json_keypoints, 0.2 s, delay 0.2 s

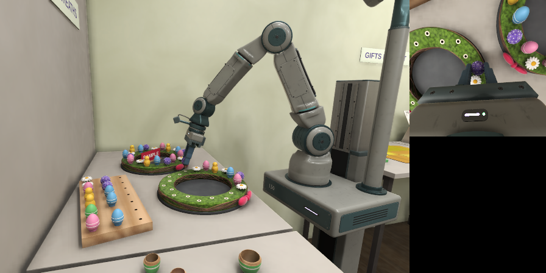R 477 -229 81, 31 -4 -95, -13 -99 0, 28. Base. Camera 753 641 358, -37 -91 -19, -93 37 3
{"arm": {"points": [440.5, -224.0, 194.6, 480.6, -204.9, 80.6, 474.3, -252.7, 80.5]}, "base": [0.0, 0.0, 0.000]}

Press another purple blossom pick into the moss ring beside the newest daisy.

{"arm": {"points": [441.1, -225.0, 177.0, 480.4, -211.9, 62.9, 475.6, -247.7, 62.9]}}
